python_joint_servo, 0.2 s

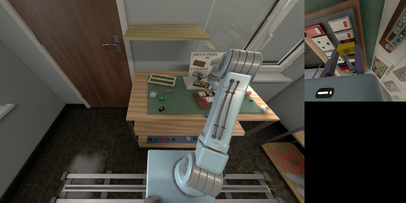R joints 20 42 -5 82 -14 67 38, 604 -230 104, 0 0 -100, 99 14 0, 41. Torso joints 414. Base. Camera 17 186 637, 64 1 -77, 2 -100 0
arm.servo_j([0.348, 0.732, -0.089, 1.423, -0.245, 1.163, 0.661])
arm.gripper.move(0.041)
torso.move(0.414)
base.move(0.000, 0.000, 0.000)

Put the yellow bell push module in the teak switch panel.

arm.servo_j([0.347, 0.734, -0.089, 1.426, -0.243, 1.157, 0.663])
arm.gripper.move(0.032)
